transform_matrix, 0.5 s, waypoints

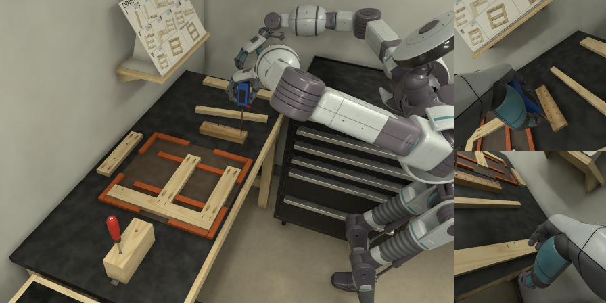R 679 -700 110, 6 3 -100, 86 51 6, 69, tips 21 13 153, 30 103 154, 6 103 154. L 676 -228 230, 0 -2 -100, -97 26 -1, 35, tips 23 -31 153, 29 -87 155, 5 -86 154. Base. Camera 613 1142 1154, 7 -74 -66, -99 -11 3
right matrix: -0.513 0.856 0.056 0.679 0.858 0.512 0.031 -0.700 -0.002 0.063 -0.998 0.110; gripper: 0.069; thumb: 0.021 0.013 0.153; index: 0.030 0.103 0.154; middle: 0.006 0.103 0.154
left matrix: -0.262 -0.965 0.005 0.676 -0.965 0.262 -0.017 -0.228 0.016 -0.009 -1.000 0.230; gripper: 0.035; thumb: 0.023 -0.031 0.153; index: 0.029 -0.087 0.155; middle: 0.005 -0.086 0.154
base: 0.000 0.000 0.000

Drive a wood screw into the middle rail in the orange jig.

right matrix: -0.513 0.856 0.055 0.679 0.858 0.513 0.030 -0.700 -0.002 0.063 -0.998 0.110; index: 0.030 0.102 0.154
left matrix: -0.262 -0.965 0.006 0.673 -0.965 0.261 -0.016 -0.228 0.014 -0.010 -1.000 0.223; gripper: 0.020; thumb: 0.025 -0.066 0.142; index: 0.029 -0.063 0.148; middle: 0.006 -0.074 0.151
